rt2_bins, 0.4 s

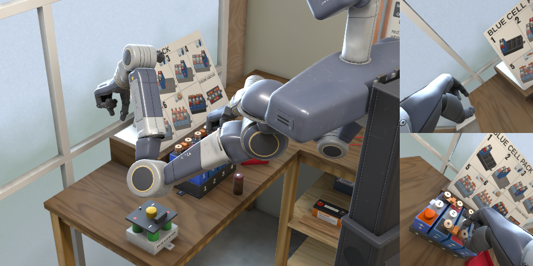R 491 13 149, 0 0 -100, 96 28 0, 2, tips 6 34 124, 24 58 125, 7 45 70, -10 42 62, -21 41 56. L 547 334 324, 0 0 -100, -97 -26 0, 14, tips 15 -26 125, 15 -67 125, 6 -44 74, -10 -40 66, -22 -39 59. Base. Camera -666 954 1085, 68 -51 -52, -60 -80 1

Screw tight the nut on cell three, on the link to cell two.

0 128 128 128 128 128 128 255 130 128 127 125 129 128 128 128 128 128 128 128 128 128 128 128 128 128 128 128 128 219 128 128 128 128 128 128 128 128 128 128 128 128 128 128 128 128 128 128
